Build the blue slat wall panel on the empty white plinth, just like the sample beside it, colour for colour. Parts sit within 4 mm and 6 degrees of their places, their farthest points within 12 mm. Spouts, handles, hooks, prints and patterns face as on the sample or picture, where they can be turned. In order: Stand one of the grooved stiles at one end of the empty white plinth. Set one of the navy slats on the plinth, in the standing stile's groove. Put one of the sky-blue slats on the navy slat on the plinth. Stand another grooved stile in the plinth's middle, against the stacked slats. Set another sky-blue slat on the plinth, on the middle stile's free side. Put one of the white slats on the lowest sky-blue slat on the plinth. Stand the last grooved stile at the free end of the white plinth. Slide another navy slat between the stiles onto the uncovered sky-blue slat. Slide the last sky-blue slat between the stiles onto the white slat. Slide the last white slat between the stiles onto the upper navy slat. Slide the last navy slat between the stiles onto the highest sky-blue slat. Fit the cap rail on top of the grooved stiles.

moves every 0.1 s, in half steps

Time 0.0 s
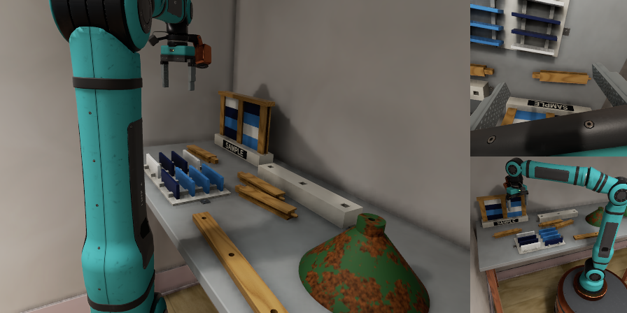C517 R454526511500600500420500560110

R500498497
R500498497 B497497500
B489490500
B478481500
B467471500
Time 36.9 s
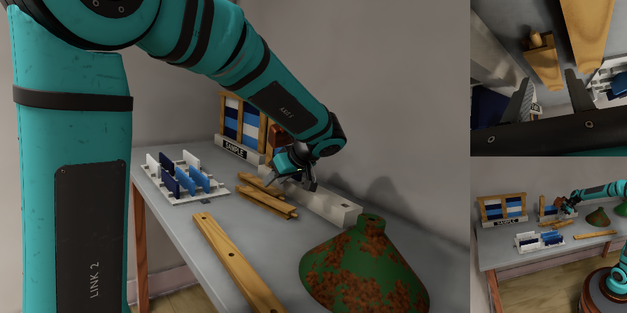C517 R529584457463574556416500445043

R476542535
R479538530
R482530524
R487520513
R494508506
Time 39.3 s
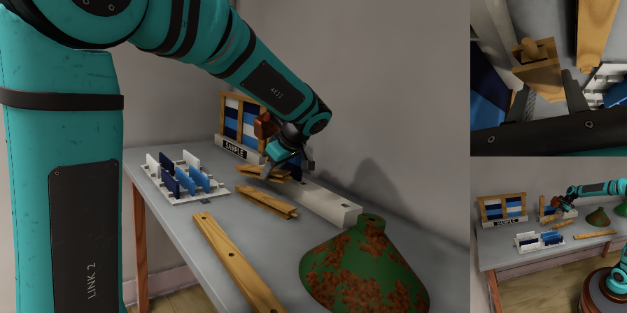C517 R527577459473585546429515432034

R518446476490472459500
R521446476490472459500
R524446476491470458500
R525446477491470458500
R525446477491470458500
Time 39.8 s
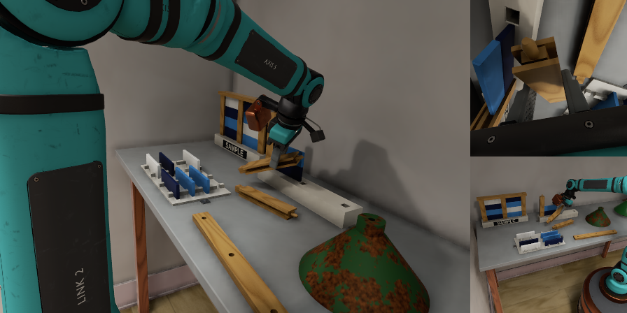C517 R532567454491593537451528417034

R528446477490472459500
R531446477489472458500
R533446479489472458500
R533446479491470458500
R534448480490470459500
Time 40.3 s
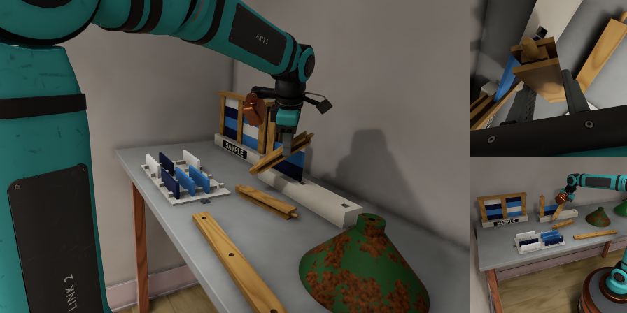C517 R538556450512595530478532408034

R534446480491470458500
R535444482491472458500
R535444482491472458500
R535444484490472459500
R537446486489470458500
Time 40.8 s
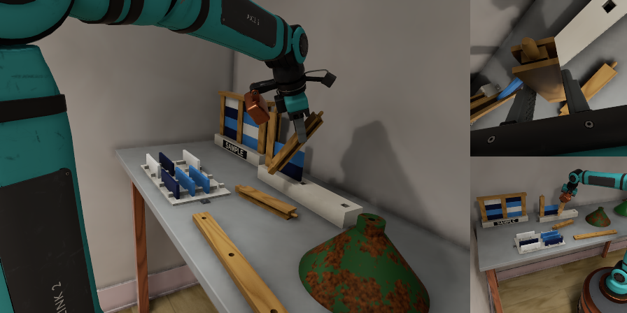C517 R545546447533590529506528404034

R535446487489470458500
R537444489491470458500
R535442490491472458500
R535442493491472458500
R534442497491472458500
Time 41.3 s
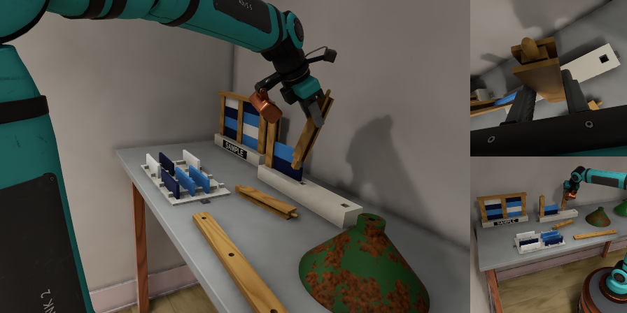C517 R553535445552580531533516407034

R527446507491472460500
R520452517491474463500
R504472530494480472500
R493492535497488480500
R489504528499494490500
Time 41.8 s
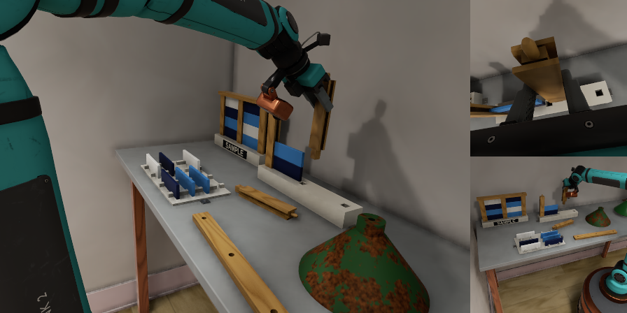C517 R556528449563568537549501413034

hold
hold
hold
hold
R493500510
R484502521501500499500
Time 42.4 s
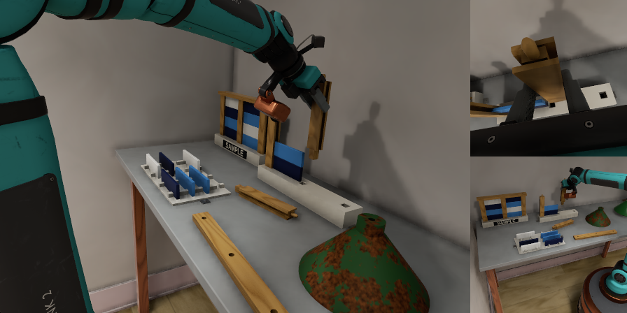C517 R555528451564567537550500414034

R480508528
R480514528
R486518520
R490520513
R494520506
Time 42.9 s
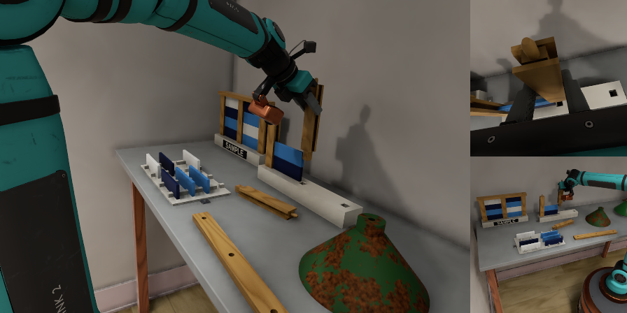C517 R552532456565566538550500414034

R497518500
R499516499
R499514499
hold
hold
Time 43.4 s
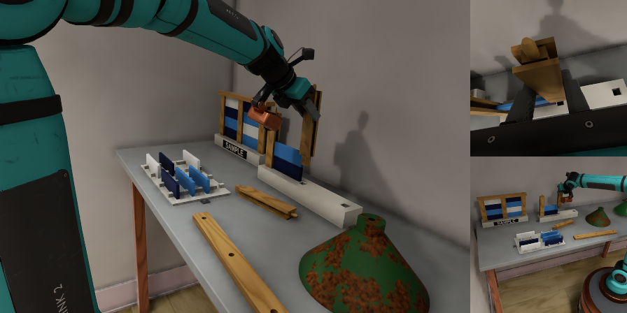C517 R552535457565566538550500414034

hold
hold
R500512497
R499528496
R499542496
R497544497
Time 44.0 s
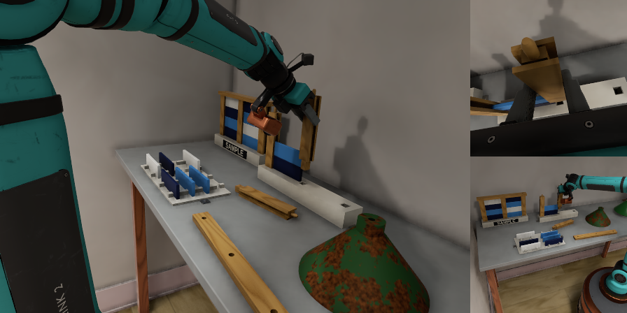C517 R552539457565566538550500414034

R497536497
R499528499
R499520499
R499516499
hold
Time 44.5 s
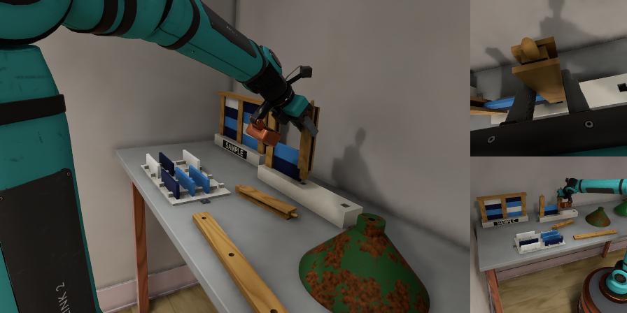C517 R552546457565566538550500414034

hold
hold
hold
R499504499
R499510501
R499516501
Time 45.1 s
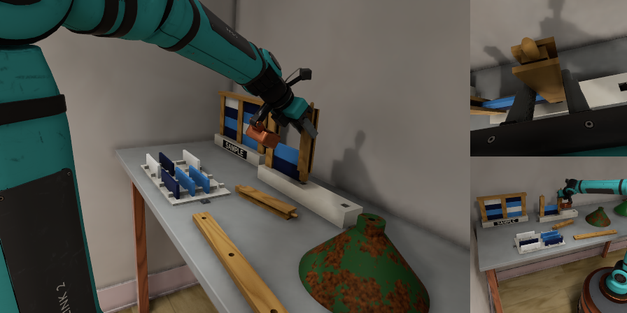C517 R552547457565566538550500414034

R499518501
R499522499
R499526499
R500528497499500501500
R500534500499500501500
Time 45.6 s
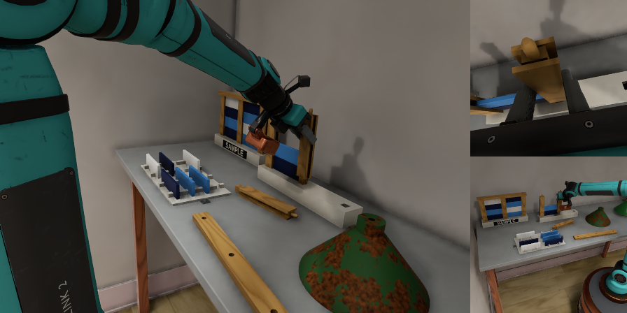C517 R551551457565566538550500414034

R501536499
R501536499
R501526499
hold
R501510499497500503500
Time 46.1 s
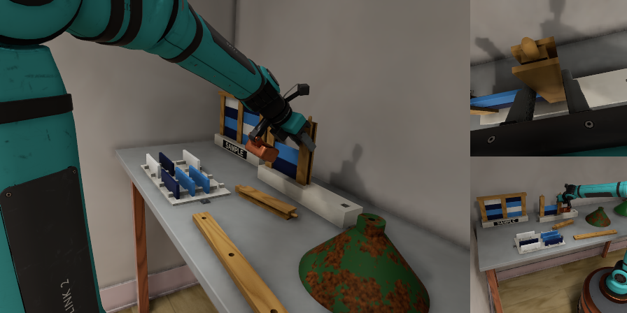C517 R552556457565566538550500414034

hold
hold
hold
R499506499499500501500
R499502499500500500526
R499500499
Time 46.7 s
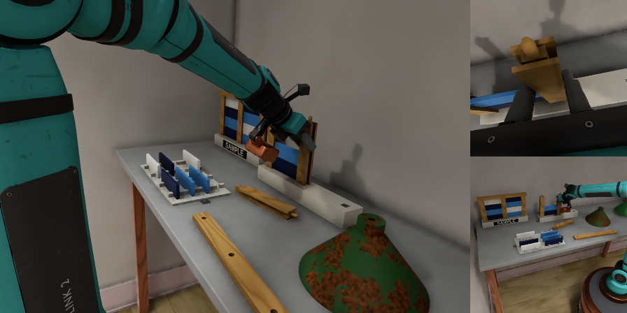C517 R552556457564566538550500414047

hold
hold
hold
hold
R487484490
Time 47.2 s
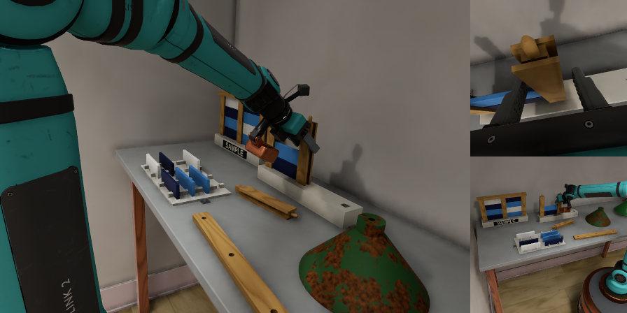C517 R552556457564566538550500414060

R470470482500502503500
R452458472501508510500
R439456470506516520500
R435468475507524530500
R435484480510530535466
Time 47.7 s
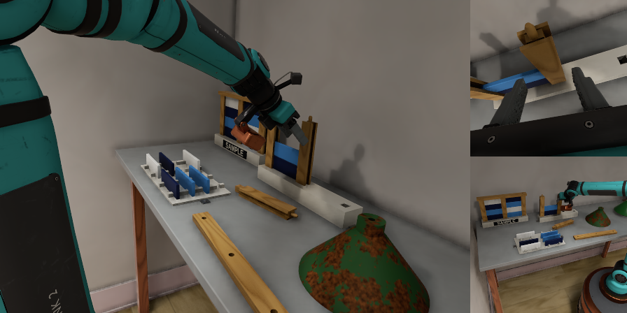C517 R542549452560572534542507410060

R438496486510532538500
R436506490511532540500
R436512493510532541500
R438516494510532541500
R438518497509532540500
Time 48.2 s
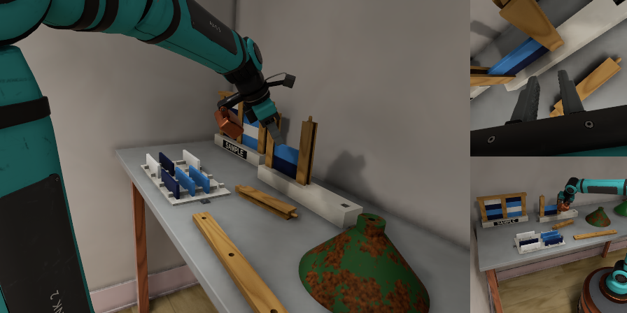C517 R529551451546585528516523404026

R438520497510532538500
R436520499510532538500
R438522500511532540500
R439522501511532540500
R439522501510532541500
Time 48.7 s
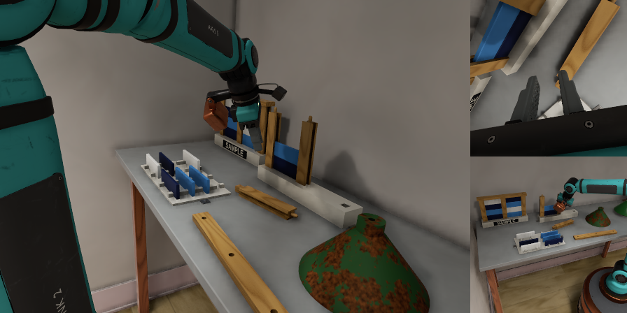C517 R517556451528593526487530406026

R439522501510532541500
R439522501510530541500
R441522503511532540500
R441522503511532540500
R439522504511532540500
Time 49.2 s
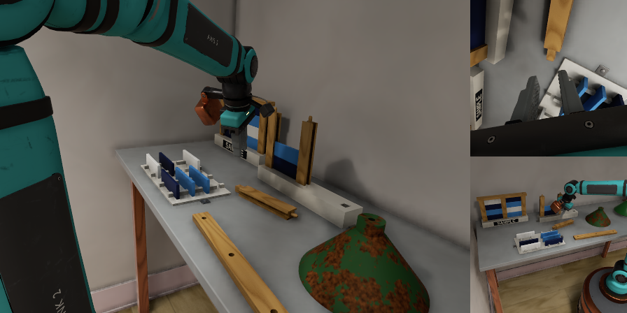C517 R505561452507595529458529414026

R439524504511532540500
R441524506511532540500
R442522507511532540500
R442524507511530540500
R443524509511530540500
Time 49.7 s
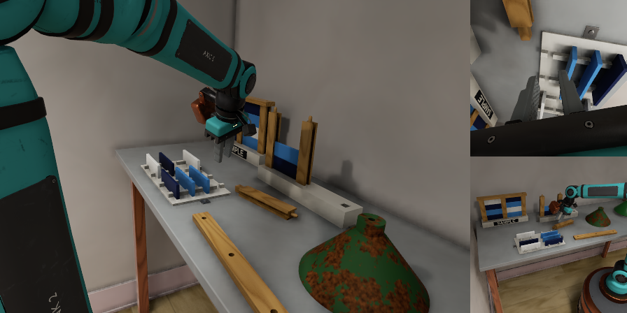C517 R493566454489592537434521428026

R445524510511532540500
R446526511509532540500
R451528516510532538500
R453532518509530537500
R462536521509522528500
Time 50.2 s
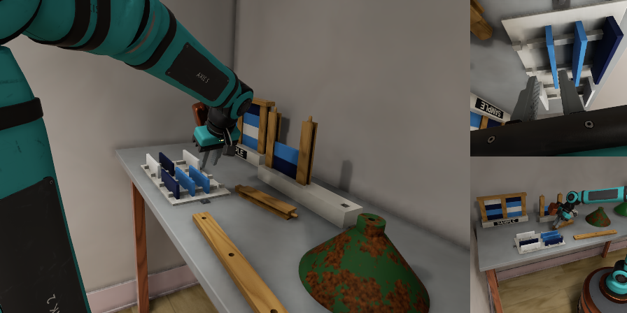C517 R483572457474585547416505446026

R470536521506514520500
R482526516
R489514508501504504500
hold
hold
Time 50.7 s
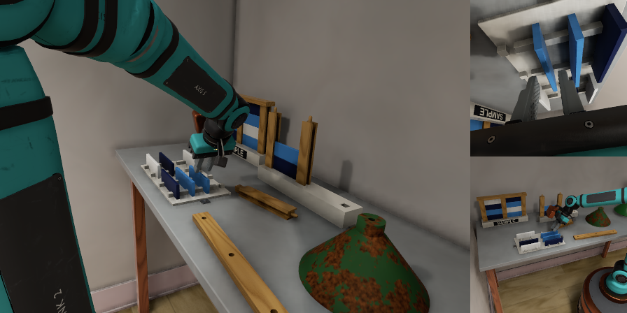C517 R480576460471582549413500450026

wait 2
R497508506
R493520513
R489534520
R487538521503498500500
R487536518
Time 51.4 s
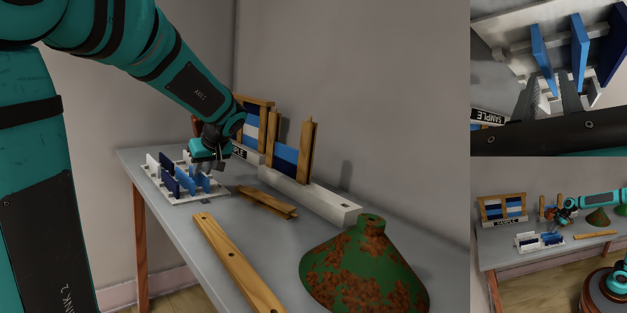C517 R478581462471582549414500450026

R490528516
R492516508500500500500
hold
hold
R500498497500500500474
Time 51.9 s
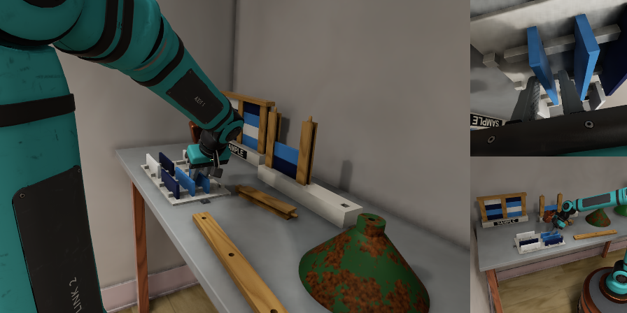C517 R477585464471582550414500449026

R501498499
hold
hold
hold
hold
R499476499
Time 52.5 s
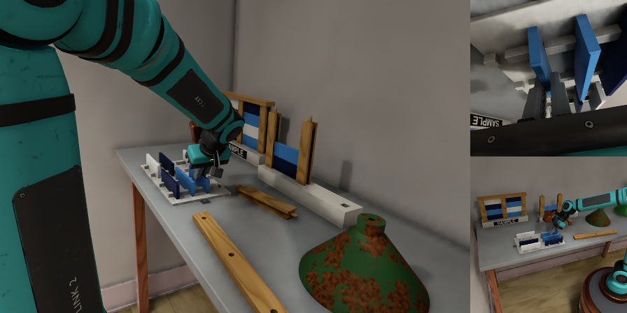C517 R477585465471582550414500449008

R503452497
R518422493
R541404484
R569396476
R592398467
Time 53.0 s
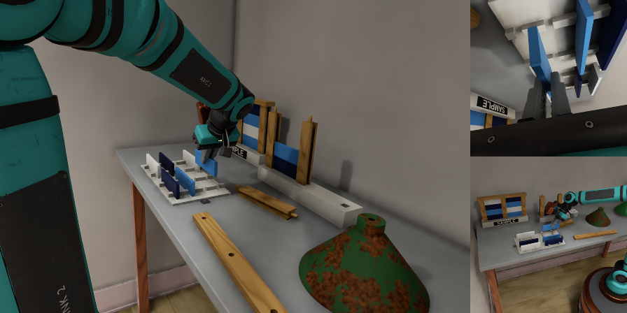C517 R484569462471582550414500449008

R609404465
R617408462
R620412462
R623416462
R623420462
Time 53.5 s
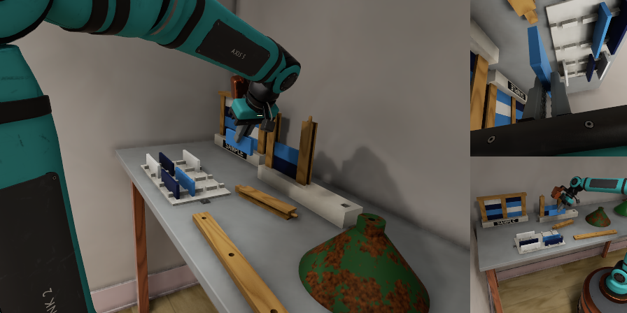C517 R507551455471582550414500449008

R626422462
R627422460
R629424462
R629424462
R630428463
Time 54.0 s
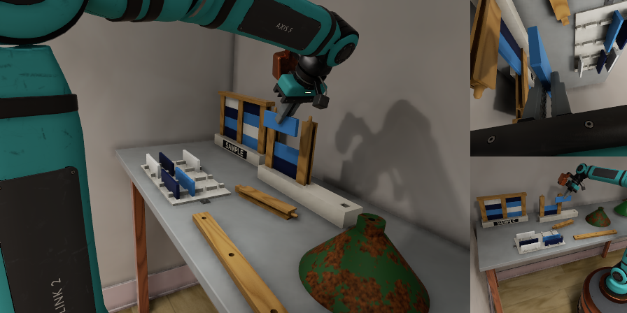C517 R533536448471582550414500449008

R630430463
R630434463
R620446467
R605464472
R572492479
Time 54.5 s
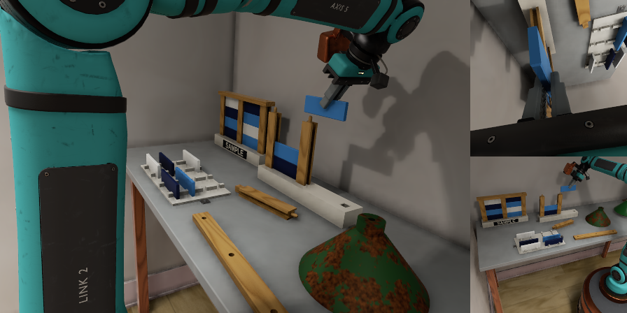C517 R557525441471582550414500449008

R541512487
R514518494
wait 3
R499498499
hold
R499502499
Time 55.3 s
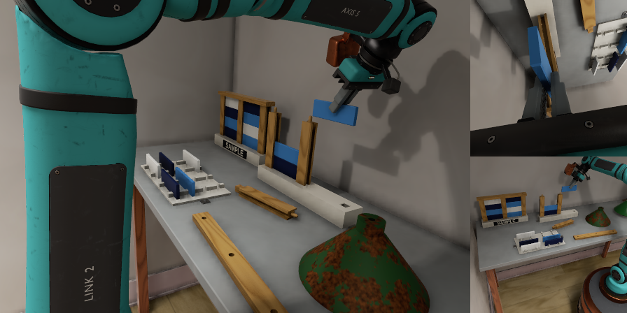C517 R561528440471582550414500449008

R499512499499502501500
R499520499
R500526500
R497528500
R497530500
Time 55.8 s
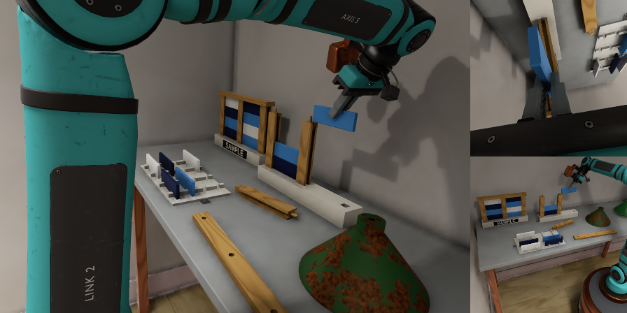C517 R561532440471582550413499450008

R497542500
R499558499
R499580499
R499596499
R497604500
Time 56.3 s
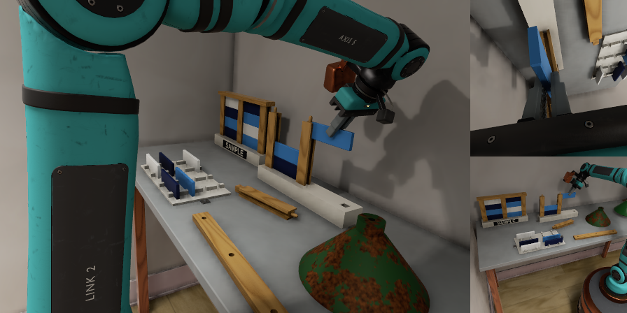C517 R561545440471582550413499450008

R497608500
R497608500
R499608499
R499600499
R499582499
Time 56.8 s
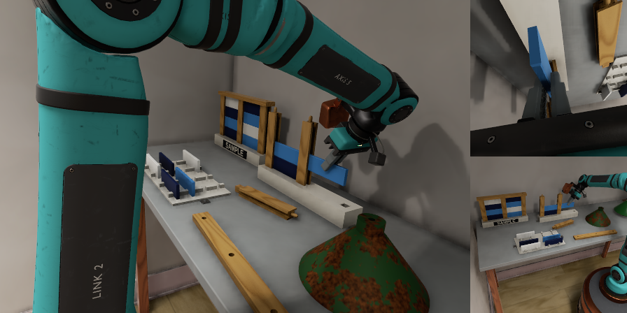C517 R561567440471582550413499450008

R497560497
R499540499
R499526499
hold
hold
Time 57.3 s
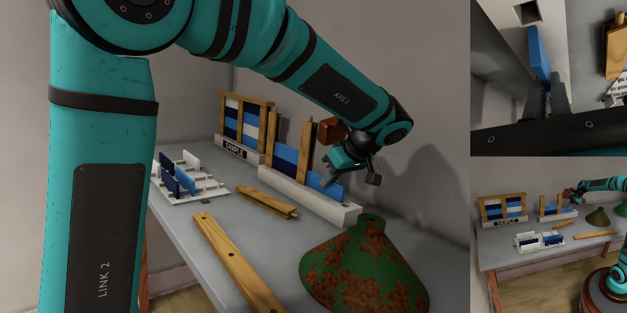C517 R561576440471582550413499450008

hold
R497502500500500500516
hold
hold
hold
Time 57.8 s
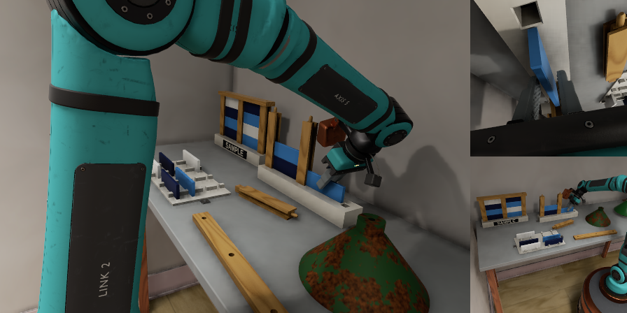C517 R561577440471582550413499450024

hold
R499496499
hold
hold
hold
R497478500
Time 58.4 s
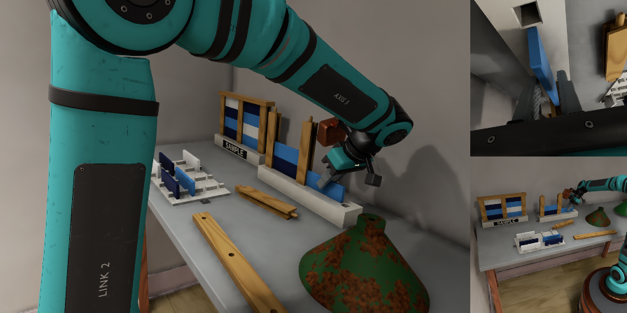C517 R561576440471582549413499450024

R496458499
R486432497
R472416497
R441412500
R411418507500500500503
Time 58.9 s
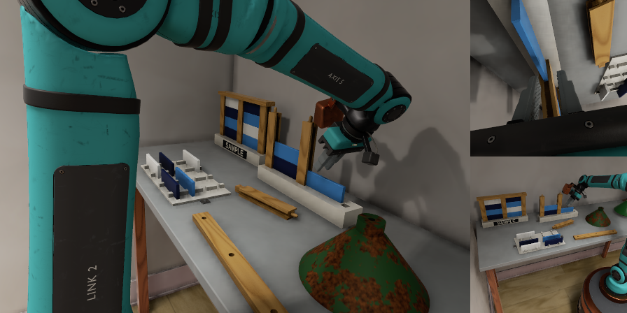C517 R556563440471582549413499450024

R387436520
R374452533
R371470544
R370482554
R373492562
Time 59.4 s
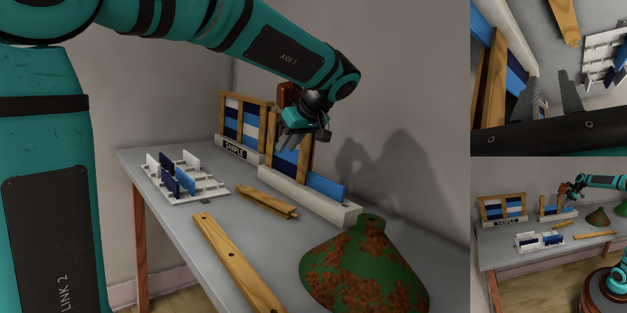C517 R531555448471582549413500450027

R377500569501498499500
R381508574
R384514579
R387518582
R390520585
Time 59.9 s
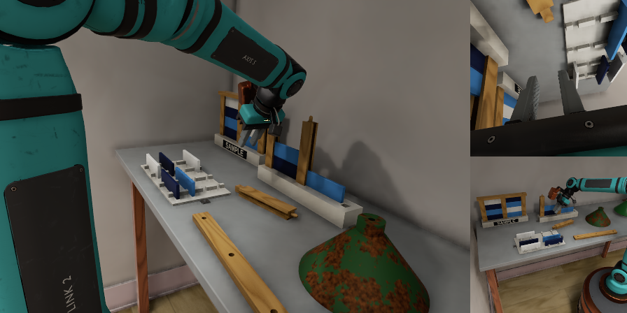C517 R508557463472582549414500450027

R391524586
R393526588
R395530591
R397532592503500500500
R400536592
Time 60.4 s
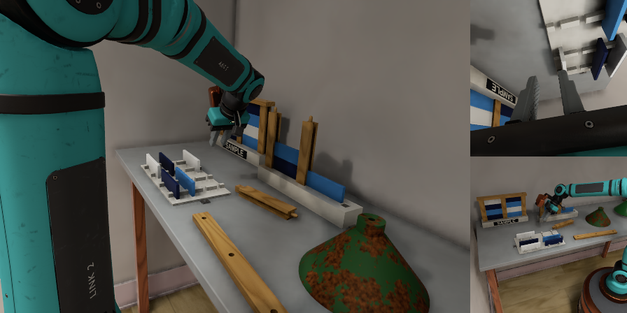C517 R487563481472582549414501450027

R403540592
R408546589
R417554584
R436554567
R458546548
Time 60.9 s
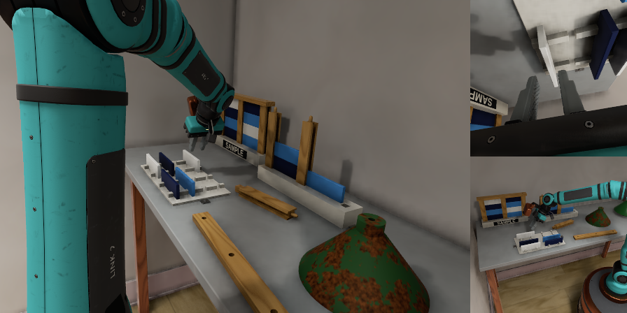C517 R470573498472582549414501450027

R480530525
hold
hold
hold
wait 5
R499508504
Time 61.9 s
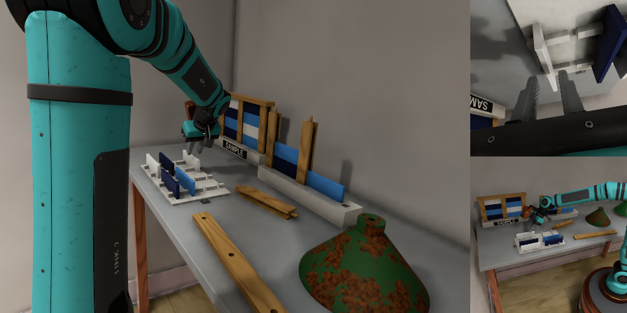C517 R468576501472582550414501450027

R494520511
R490532518
R487538521
R487532518
R489526514
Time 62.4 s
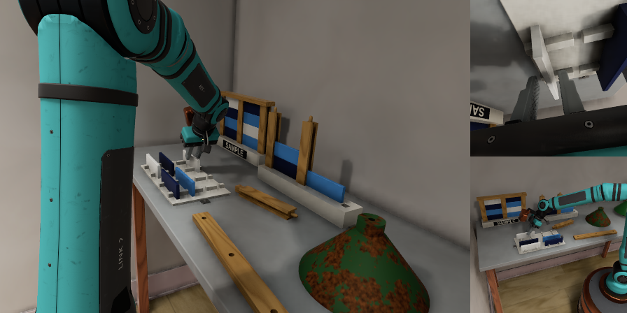C517 R467583504472582550414501450027

R493516510
hold
hold
R500496497501500501473
hold
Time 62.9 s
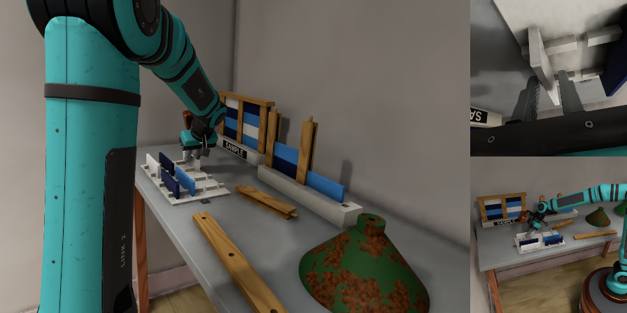C517 R466585506472582550414501449016

hold
hold
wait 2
R500478497
R503456497
R514428489
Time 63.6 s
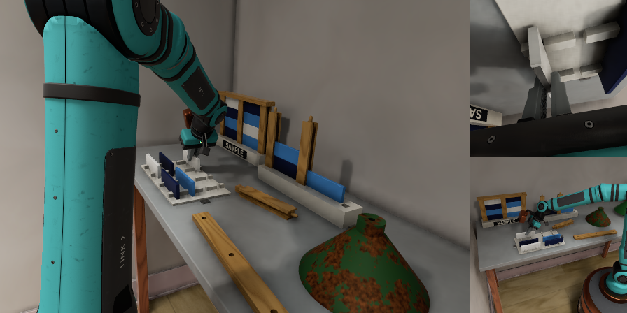C517 R466583506471582550414501449008

R528410477
R552404459
R572406445
R589414433
R596422429
